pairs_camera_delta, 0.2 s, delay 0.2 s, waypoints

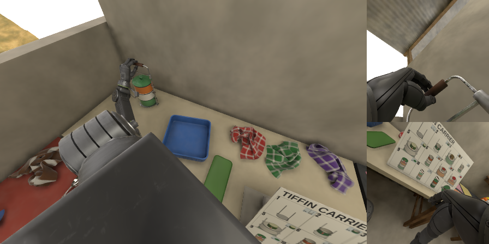R 288 604 256, 0 57 82, 71 -58 41, 81, tips 13 -10 103, 18 89 104, 3 90 105, -11 90 102, -24 88 86. L -261 -319 672, 41 -76 51, 4 58 82, 11, tips 13 -28 104, 20 -51 105, 6 -52 105, -9 -35 47, -18 -35 43. Base. Head 45 55. Camera 1459, 0 -57 -82

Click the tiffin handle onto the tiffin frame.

R: position x=+0 y=+1 z=+0 | L: position x=+0 y=+6 z=+8 rotation rx=-0.1 ry=-0.2 rz=+0.2 grip=-11 thumb thumb_x=+7 thumb_y=-41 thumb_z=-27 index index_x=-4 index_y=+23 index_z=-11 middle middle_x=-2 middle_y=+20 middle_z=-12 ring ring_x=+0 ring_y=+0 ring_z=+0 little little_x=+1 little_y=+1 little_z=+1 | base forward=+0 left=+0 turn_left=+0.0 | head pan=-0.1 tilt=+0.0
